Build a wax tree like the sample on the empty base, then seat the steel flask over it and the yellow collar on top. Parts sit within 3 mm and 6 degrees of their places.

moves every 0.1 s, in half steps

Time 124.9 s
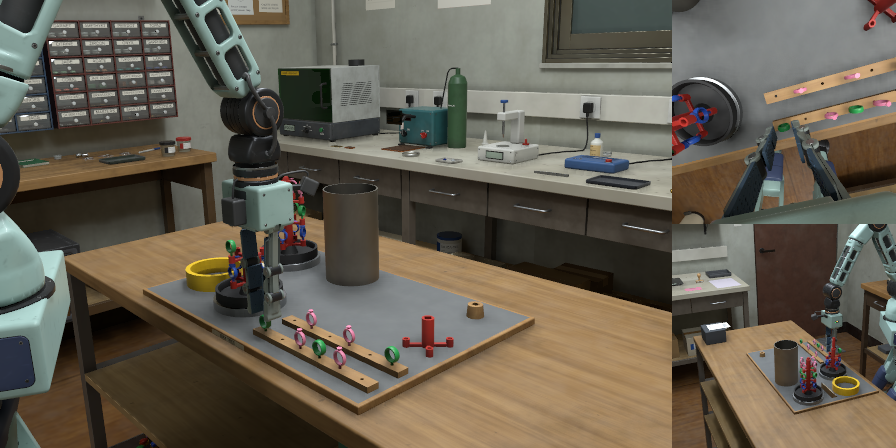C515 R471590481500600501567501426029e435447446

R500524500
R500518500
R499512502
hold
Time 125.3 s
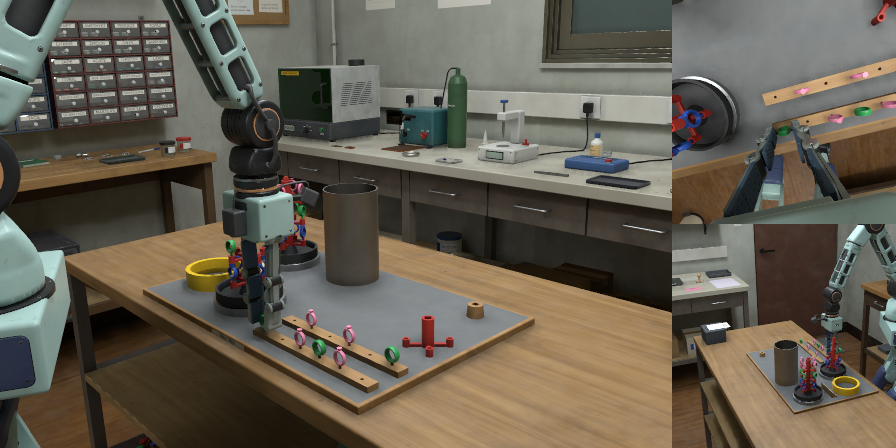C515 R471594481500600501567501426029e437449448

hold
hold
R500500500500500500493
hold
hold
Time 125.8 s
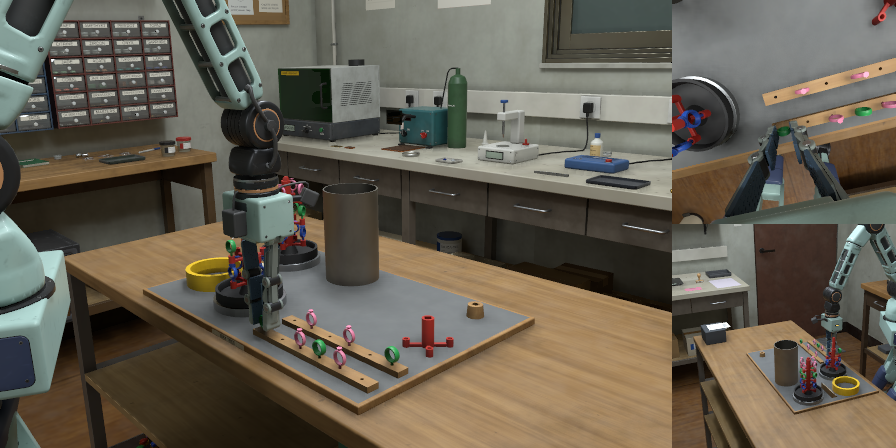C515 R471594481500600501567501426022e438449448

hold
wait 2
R500484500
R502468507
R507450531
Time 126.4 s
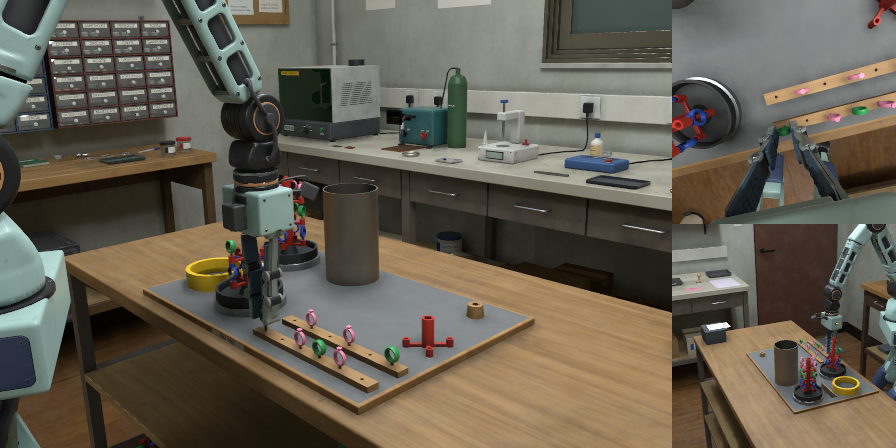C515 R471590481500600501567501426022e435447447

R515442561
R523438589
R525438604
R520442606501500502500
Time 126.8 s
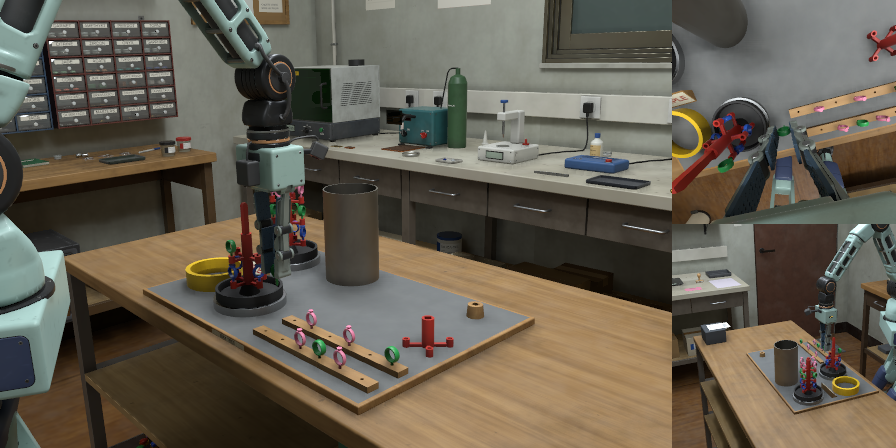C515 R475577498500600501567500426022e433447450

R513444602
R493452584
R472464565
R454482540502500501500
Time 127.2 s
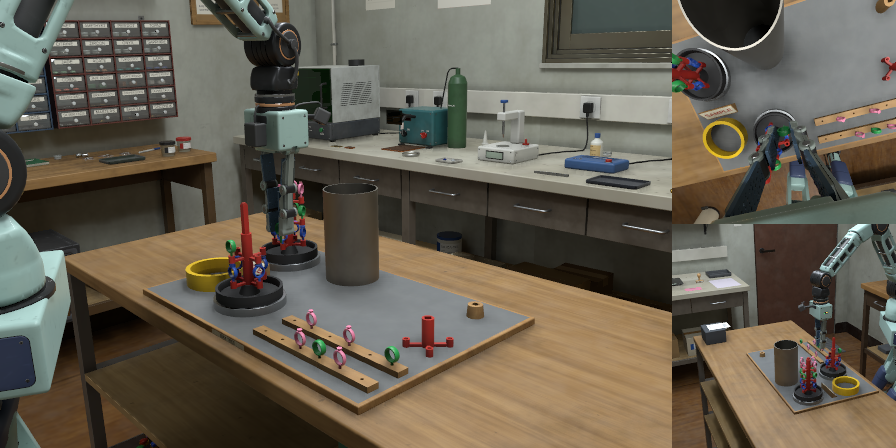C515 R474567517499600501567502426022e432449455

R449500522
R466512508
R487516502
R498512501502500501500
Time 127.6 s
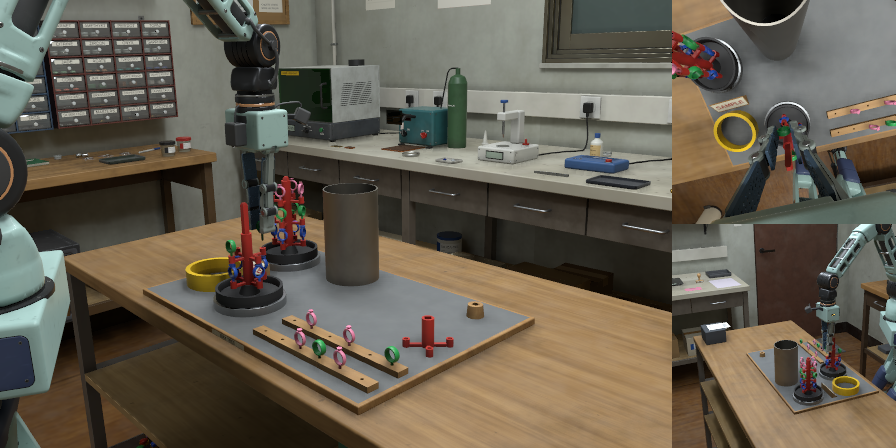C515 R466568520499600502567502426022e430448456

hold
hold
hold
hold
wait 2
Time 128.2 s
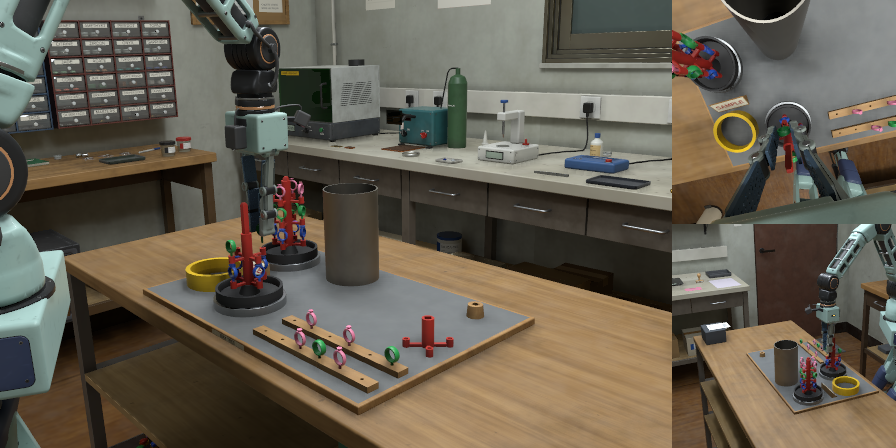C515 R466569520498600502567503426022e430449456

R500506500
R500510500
R500514500
R501512498
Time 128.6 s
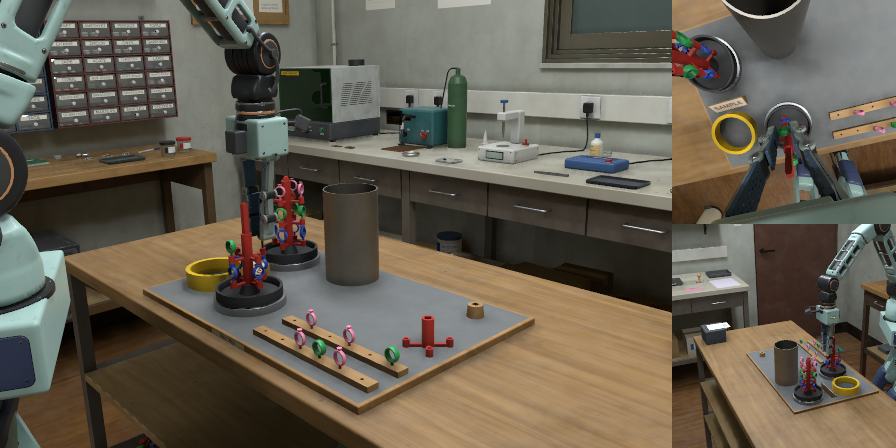C515 R466571520498600502567503426022e431449457

R501510498
R500508500
hold
R500504500
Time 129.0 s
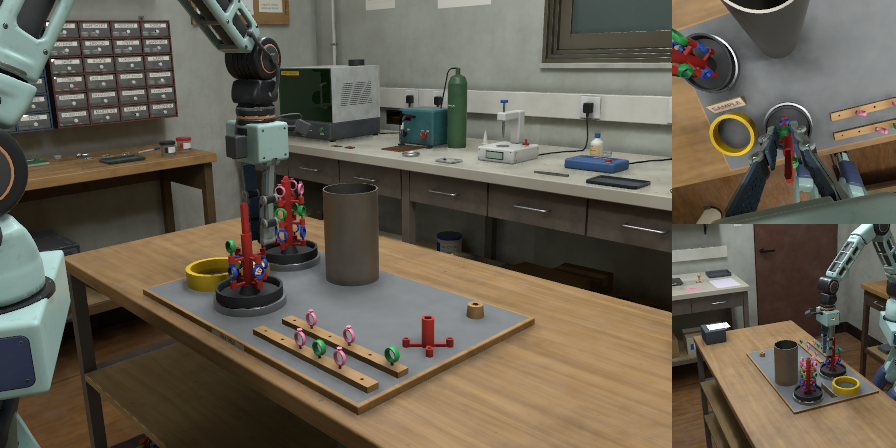C515 R466572520498600502567503426022e431450458

R500502500
hold
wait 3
R500500500500500500513
hold
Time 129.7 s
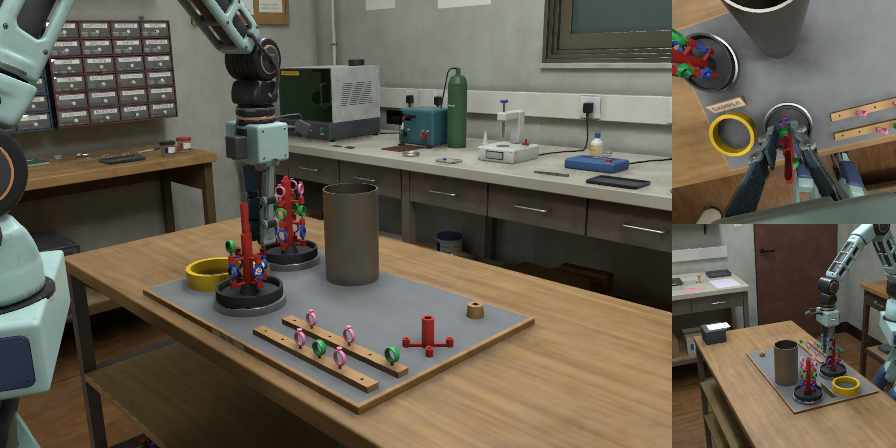C515 R466572520498600502567503426027e431450458

hold
hold
hold
hold
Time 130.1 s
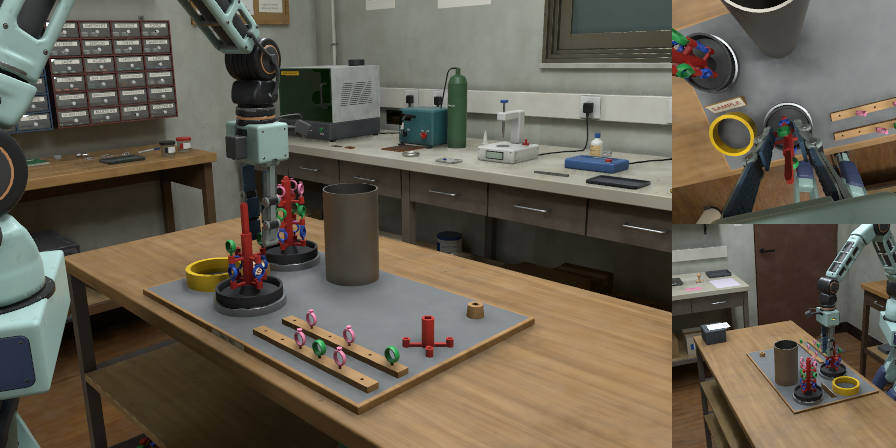C515 R466572520498600502567503426035e431450458

hold
hold
hold
hold
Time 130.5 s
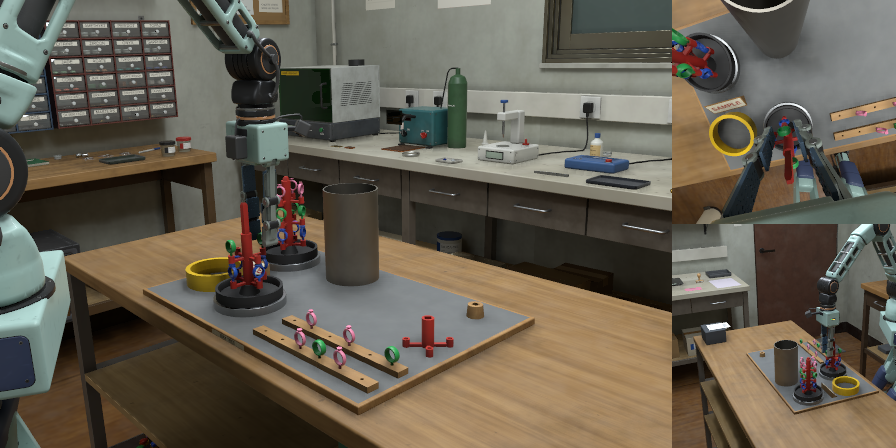C515 R466572520498600502567503426035e431450458

hold
hold
hold
hold
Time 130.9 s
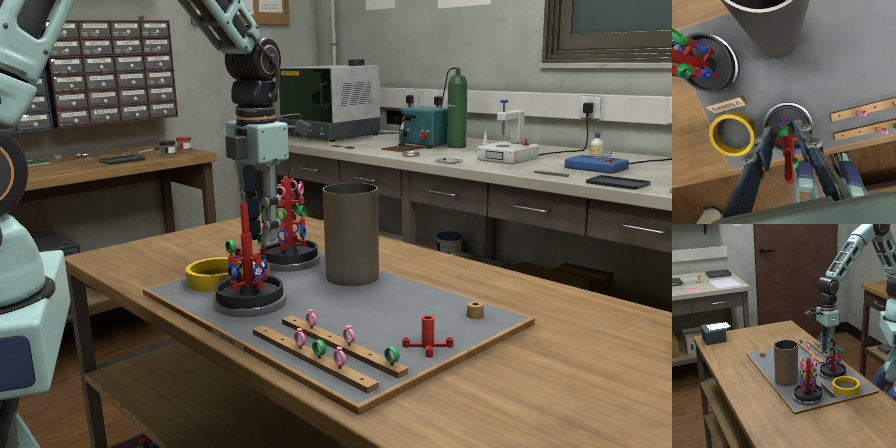C515 R466572520498600502567503426035e431450458

hold
hold
hold
hold
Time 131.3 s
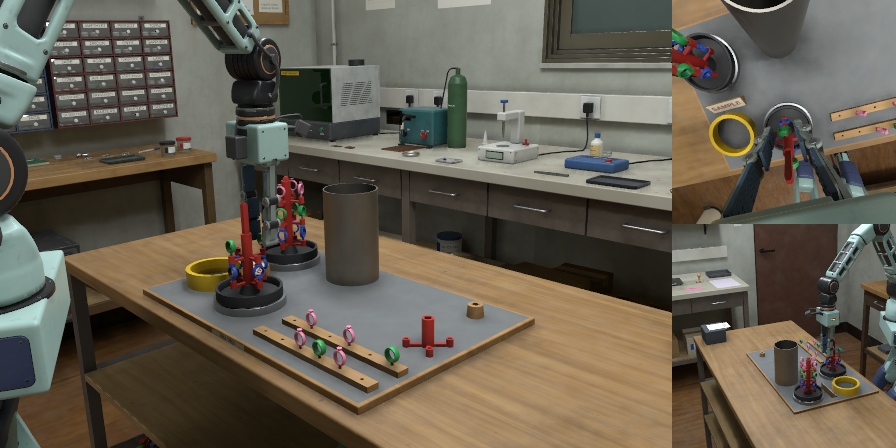C515 R466572520498600502567503426035e431450458

hold
R500484500
R502466499
R516452496
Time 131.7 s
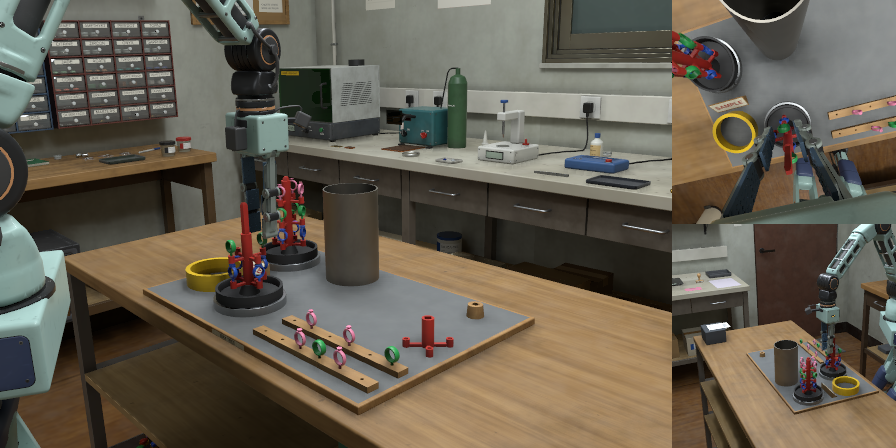C515 R467568520499600502567503426035e430449456

R531452493500500500494
R554476481
R568504462
R563526431498500499500
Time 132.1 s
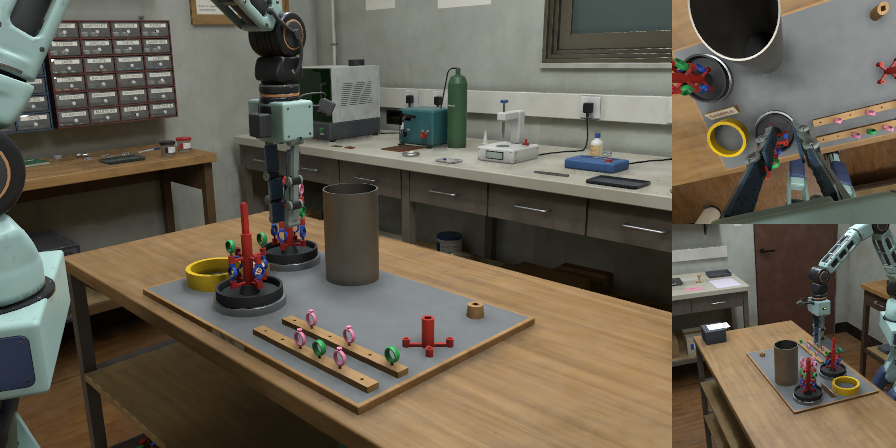C515 R479564514499600502567503426029e433448453

R550534404
R534538387
R526538380
R522538381499500498500
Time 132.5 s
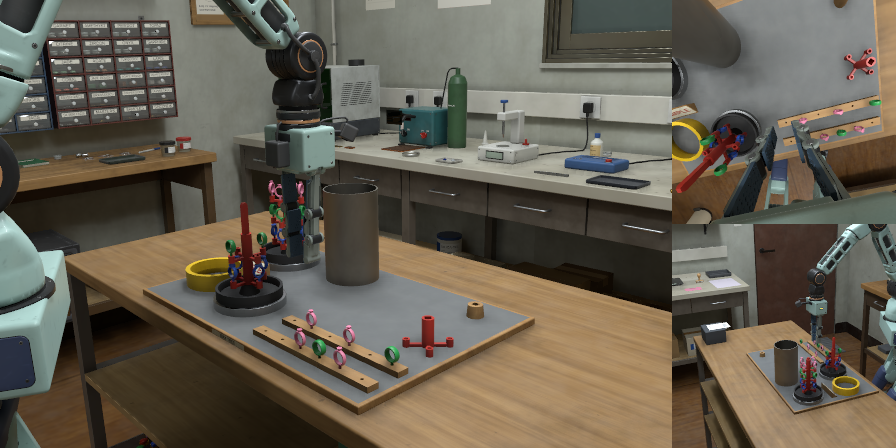C515 R486573489499600502567502426029e435447446

R522538381
R521536383
R520536387498500499500
R516538407
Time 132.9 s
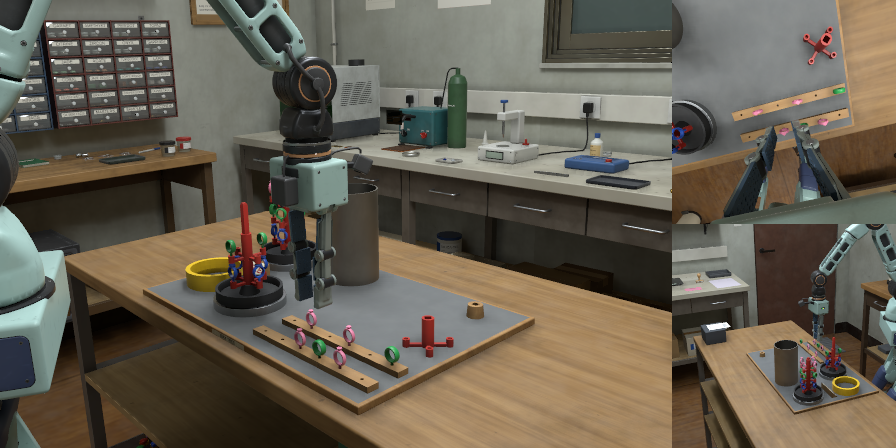C515 R491581465500600502567501426029e437446438

R511538428
R506534458
R503526482
hold
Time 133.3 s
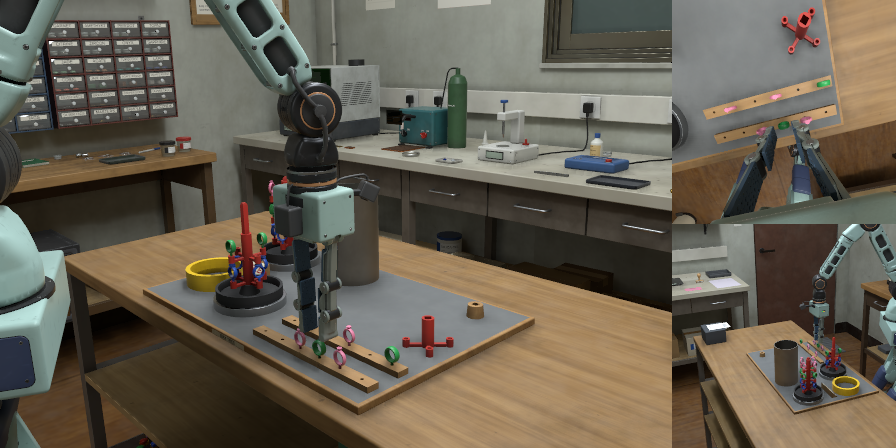C515 R492587457500600501567501426029e442448436

R500504500498500499500
hold
hold
hold
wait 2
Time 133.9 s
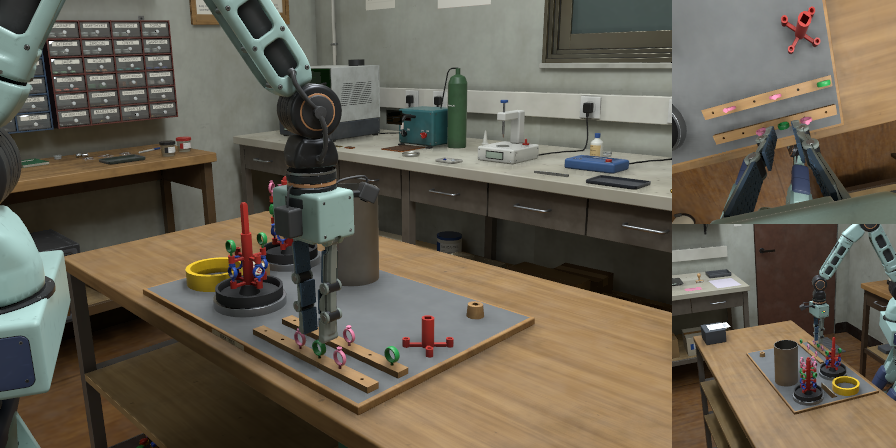C515 R492587457501600501567500426029e442448436

R499508502
R499518502
R500524500
R500524500
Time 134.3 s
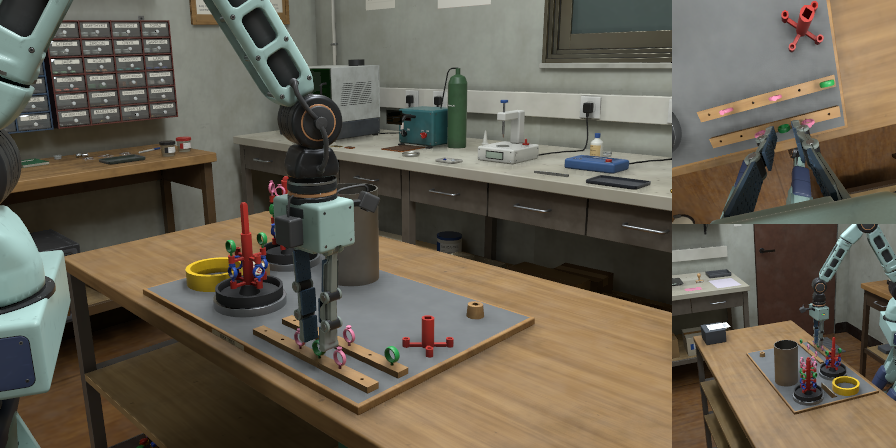C515 R492591457500600501567500426029e444450437

R500520500
R500512500
hold
R500500500
R500500500500498500492
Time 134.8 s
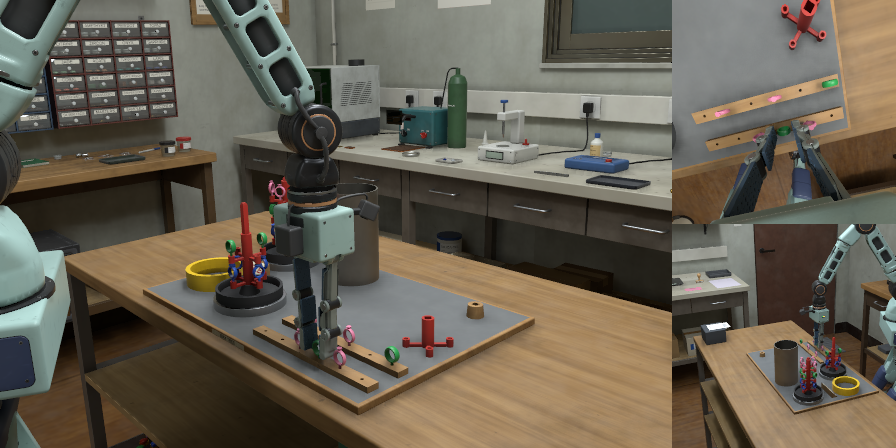C515 R492594457501600501567500426029e446451438

hold
hold
hold
hold
hold
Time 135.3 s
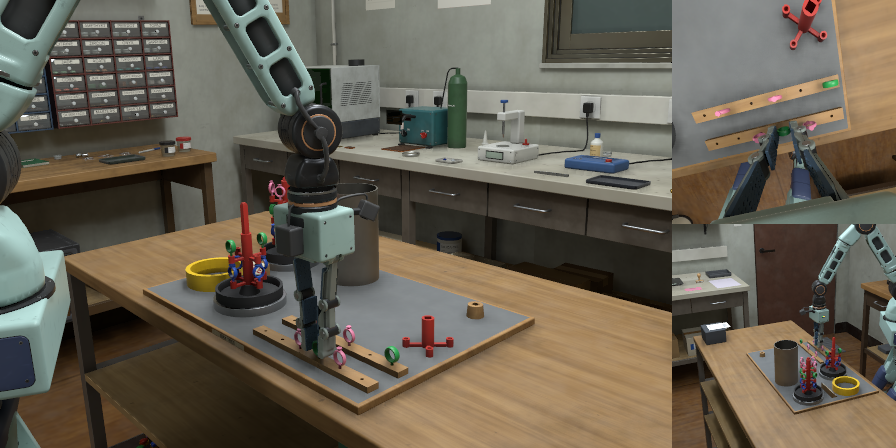C515 R492594457500600501568500427022e447451438

R500486500
R499468504
R489450522500492500500
R479442542500480500500
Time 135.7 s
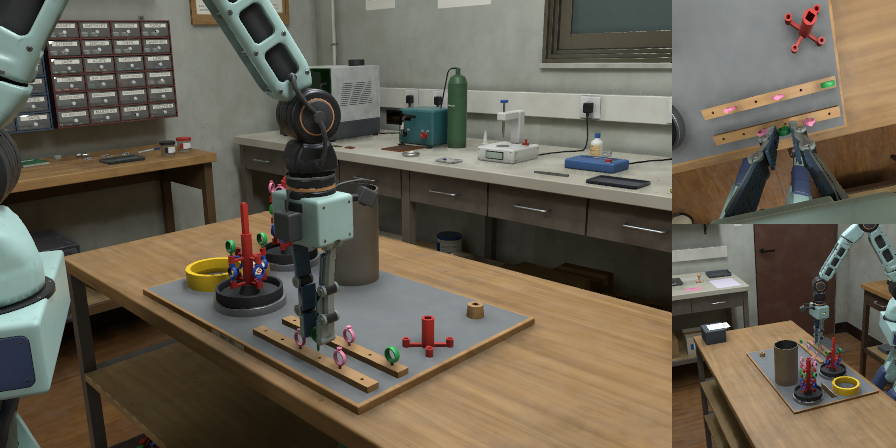C515 R492587459501600501569500428022e442448437

R473450554500462500500
R472462558500446500500
R471472560499438502500
R469476562499438502500
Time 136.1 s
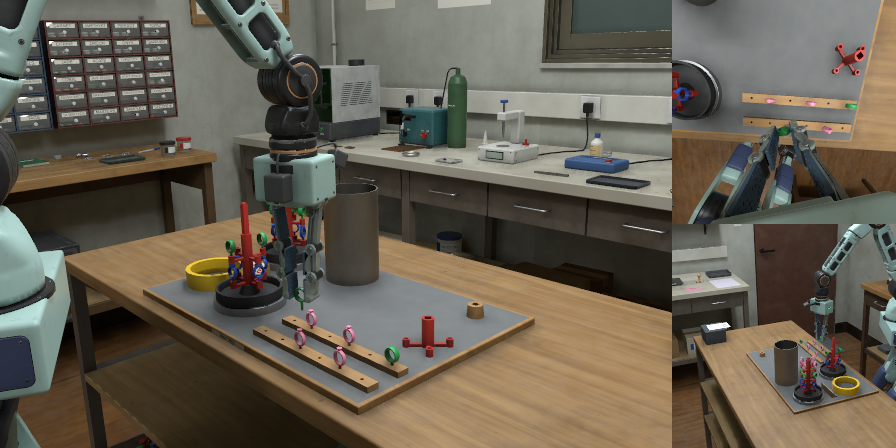C515 R485578471501600500590500457022e434445437

R468478563499438502500
R471476562502438501500
R471478562502438501500
R469478562499436502500
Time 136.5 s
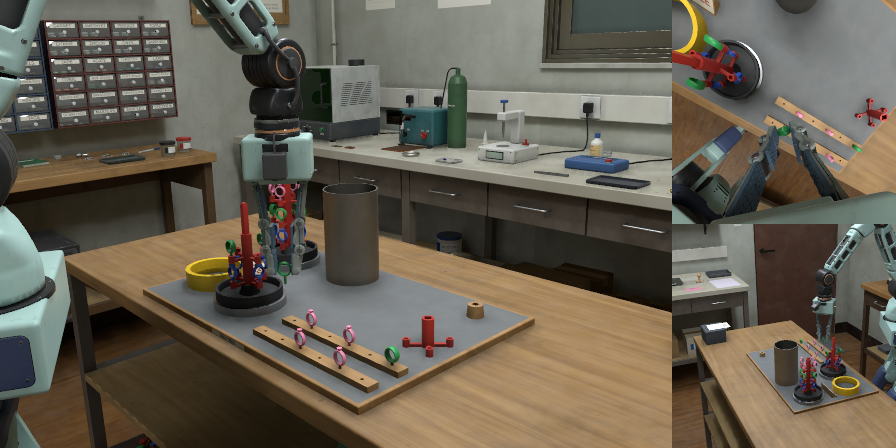C515 R478573485500600500600500503022e432444439

R469478562499438502500
R469478562501438502500
R469478562502438501500
R469480562500442500500
